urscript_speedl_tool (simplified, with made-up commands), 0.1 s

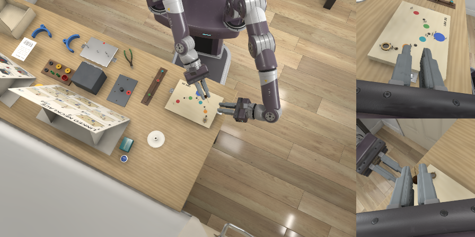R 51 1139 463, 36 58 -73, -92 9 -39, 13. L 125 1234 441, -87 41 27, 30 -1 96, 18. Base. Camera 2109, -5 95 30, 100 5 0

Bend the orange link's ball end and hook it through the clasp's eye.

right: speedl(in_tool([0.025, 0.000, 0.027, -0.61, -0.36, 0.19]), a=5)
right: rq_move(255)
left: speedl(in_tool([0.000, 0.000, 0.000, 0.00, 0.00, 0.00]), a=5)
left: rq_move(207)
set_base([0.000, 0.000, 0.00])
